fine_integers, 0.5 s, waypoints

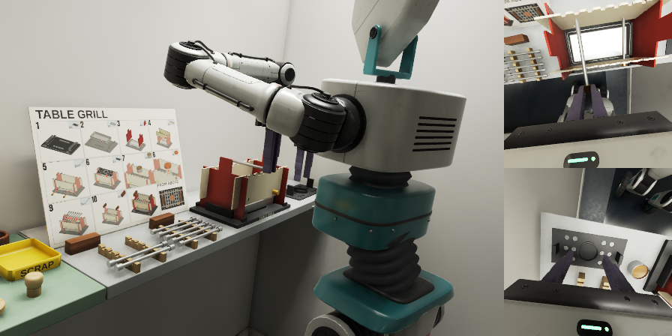R 548 -317 64, 0 0 -100, -30 95 0, 73. L 343 61 167, 0 -1 -100, 28 -96 1, 15. Base. Camera -436 818 397, 73 -65 -21, -64 -76 12
54843,-31722,6441,4759,-31035,-13,7303,34282,6136,16687,31040,4397,-65,1468,0,0,0

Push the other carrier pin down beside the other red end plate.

54822,-31735,6468,4761,-31038,-14,7303,24020,3706,15765,31130,4272,-144,0,-10,-10,-5
